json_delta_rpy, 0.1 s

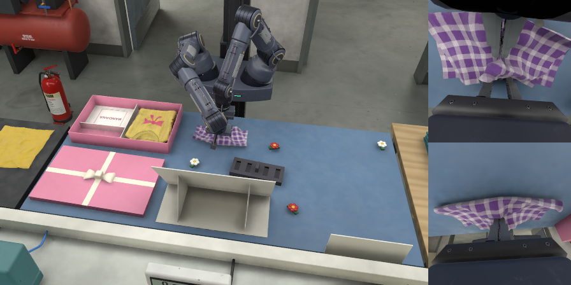R 485 22 40, -60 -1 -80, 0 -100 0, 2. L 416 17 13, 0 0 -100, 0 -100 0, 29. Base. Camera 1776 214 1213, -72 -12 -69, -17 98 0

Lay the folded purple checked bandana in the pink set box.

{"right": {"position": {"x": 1.8, "y": 0.9, "z": 0.6}, "grip": 0.00}, "left": {"grip": 0.27}}
